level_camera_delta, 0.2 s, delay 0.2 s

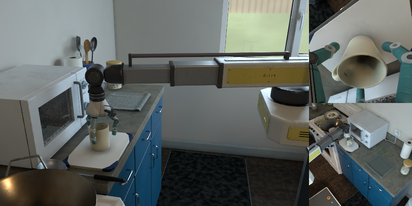R -220 526 1029, -1 100 0, -95 -1 -32, 97, tips 0 -56 146, 49 28 147, -49 28 147. Camera 598, 0 36 93, 100 0 0

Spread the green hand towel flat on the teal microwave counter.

R500490501500500500499t500499500i501501500m500500500
